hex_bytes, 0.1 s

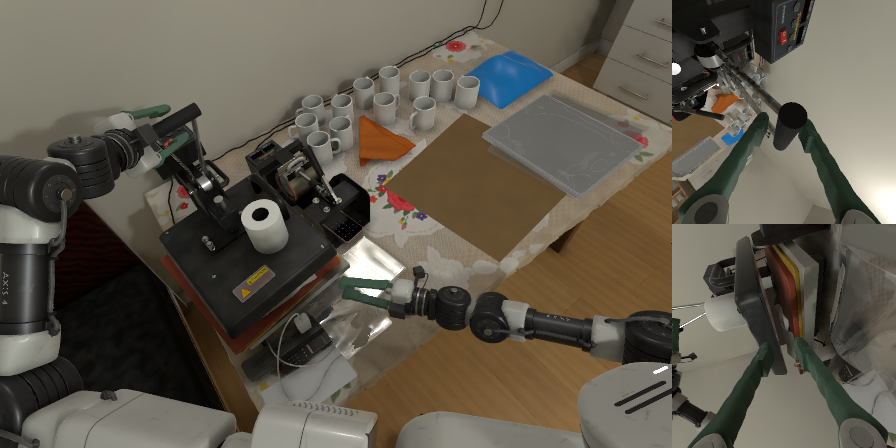R -64 868 443, -94 13 31, 10 99 -12, 30. L -385 485 627, 10 44 89, -39 -81 45, 45. Camera 1779, -9 80 59, 99 11 0

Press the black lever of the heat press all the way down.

7FF800801800800800C188028007FF800800800DCE
